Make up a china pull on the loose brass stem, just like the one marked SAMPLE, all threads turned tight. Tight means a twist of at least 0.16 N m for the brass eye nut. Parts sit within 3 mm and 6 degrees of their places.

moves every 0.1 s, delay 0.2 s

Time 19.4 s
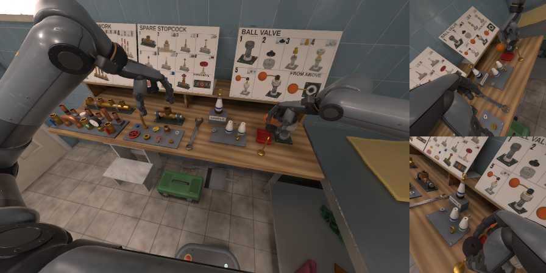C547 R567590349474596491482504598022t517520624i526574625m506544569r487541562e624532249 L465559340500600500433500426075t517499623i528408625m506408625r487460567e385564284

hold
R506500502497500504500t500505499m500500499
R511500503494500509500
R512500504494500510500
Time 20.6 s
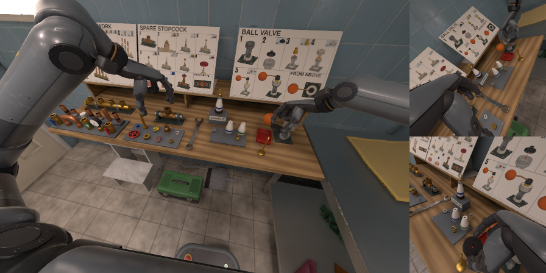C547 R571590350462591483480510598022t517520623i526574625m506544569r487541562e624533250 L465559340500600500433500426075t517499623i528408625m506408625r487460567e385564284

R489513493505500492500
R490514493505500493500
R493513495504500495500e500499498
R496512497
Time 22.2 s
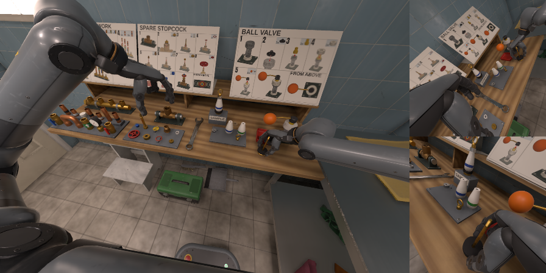C547 R566623347474596491481504598022t517520623i526574625m506544569r487541562e625542254 L465559340500600500433500426075t517499623i528408625m506408625r487460567e385564284

hold
R501503500
hold
R500503500499500500500t501503500i500497500
Rt500501500i500499500
Rt500499500i500501500
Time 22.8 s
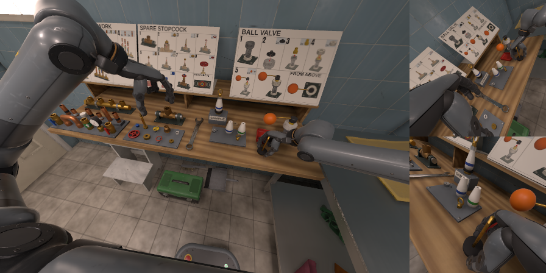C547 R567624347474596492481504598022t517520623i526574624m506544569r487541562e625543255 L465559340500600500433500426075t517499623i528408625m506408625r487460567e385564284

R501502499t500499500i500501500
Rt500498500i500502500
Rt500498500i500503500
Rt500493500i501506500m500500501r500500501
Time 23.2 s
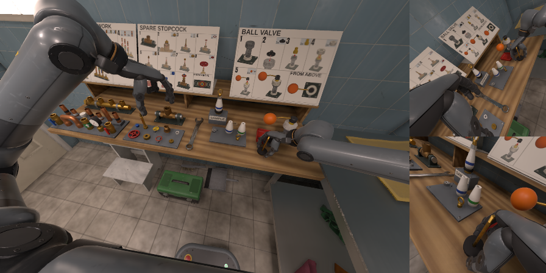C547 R567624347474596491481504598024t517519623i526575625m506544569r487541562e625543255 L465559340500600500433500426075t517499623i528408625m506408625r487460567e385564284

Rt500493500m500500503r500499503
Rm500500505r500499504
hold
Rm500500503r500500502
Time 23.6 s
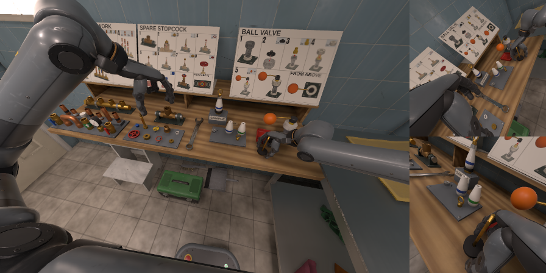C547 R567625347474596491481504598033t517512624i527581625m506544571r487541564e625543255 L465559340500600500433500426075t517499623i528408625m506408625r487460567e385564284

Ri500501500
R500499500m500500501
R500493500
R501485501
R503471501e499483494
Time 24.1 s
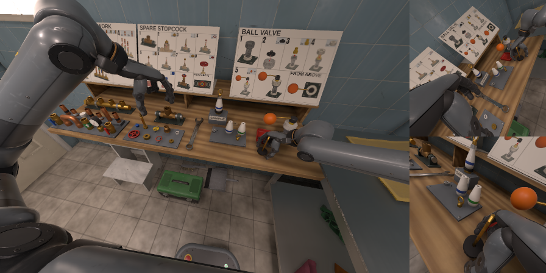C547 R567624347474596491481504598036t516511623i527582625m506544574r487541566e625542254 L465559340500600500433500426075t517499623i528408625m506408625r487460567e385564284

R505459500e499480490
R506452501
R503452501
R496461504
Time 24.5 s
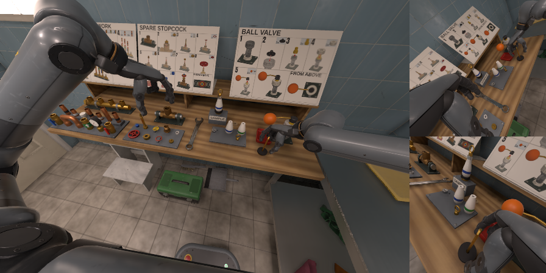C547 R569610347474596491481504598036t517511623i527582625m506544575r487541566e625535250 L465559340500600500433500426075t517499623i528408625m506408625r487460567e385564284

R490473508500499498500
R489486509501499498500
R491495508501500498500
R495499504
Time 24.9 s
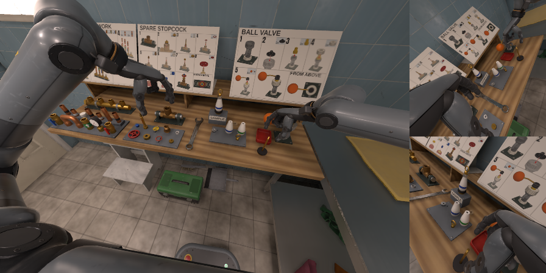C547 R566595350476597491481504598036t517511623i527582625m506544575r487541566e624532251 L465559340500600500433500426075t517499623i528408625m506408625r487460567e385564284

hold
hold
R500500500
hold
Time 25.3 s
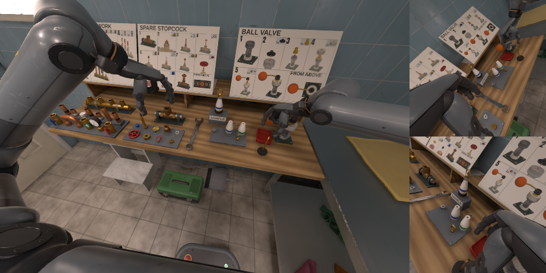C547 R565594351477597492481504598036t517511623i527582625m506544575r487541566e623532253 L465559340500600500433500426075t517499623i528408625m506408625r487460567e385564284

Rt500499500i500501501m500500501
Rt500494501i501507502m500501512
Rt500486501i501512501m500510532
Rt500481499i502519498m500538545
Rt501483497i502517497m500560535
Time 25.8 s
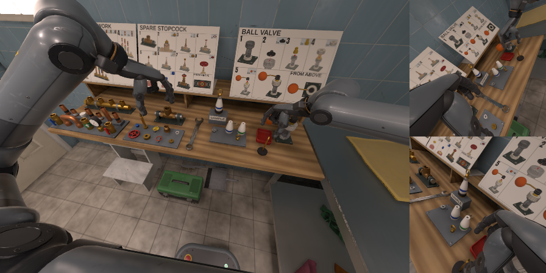C547 R565594351477597492481504598046t516504625i527589626m506544589r487541566e623532253 L465559340500600500433500426075t517499623i528408625m506408625r487460567e385564284

Rm500544518
Rm500526502
Rm500512499
Rm500508499
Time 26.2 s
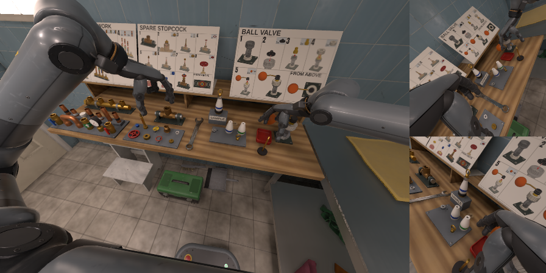C547 R565594351477597492481504598096t517488622i529606623m506599626r487541566e623532253 L465559340500600500433500426075t517499623i528408625m506408625r487460567e385564284

hold
hold
hold
R495500504500499499500t500511502i500497501m500497500
R488500509501499498500t500516502i499491501m500491500
